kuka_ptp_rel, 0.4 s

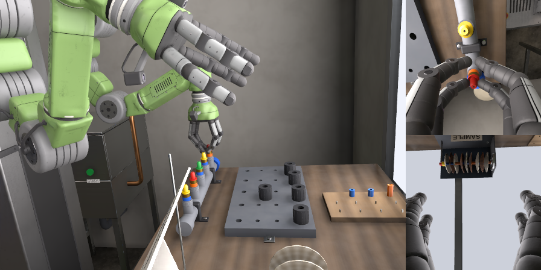R joints 30 -2 49 103 67 -123 -62, 568 -362 367, 82 0 -57, 0 100 0, 126, tips 18 -74 147, 18 74 147, -18 74 147, -18 -74 147. L joints 1 -33 60 90 114 155 103, 387 201 91, 0 0 -100, -99 17 0, 3, tips 18 9 146, 18 -10 146, -18 -13 146, -18 15 146. Torso joints 734. Base. Camera 613 -794 409, -22 94 -26, 97 20 -10

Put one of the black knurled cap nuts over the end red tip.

L: PTP_REL {A1 0.03, A2 -1.09, A3 2.65, A4 -1.01, A5 -1.42, A6 1.60, A7 -1.45}
L: GRIP(40.7)
L: SET_thumb({thumb_x 0.0, thumb_y 10.9, thumb_z 0.6})
L: SET_index({index_x 0.0, index_y -10.6, index_z 0.4})
L: SET_middle({middle_x 0.0, middle_y -9.8, middle_z 1.2})
L: SET_ring({ring_x 0.0, ring_y 8.7, ring_z 1.3})
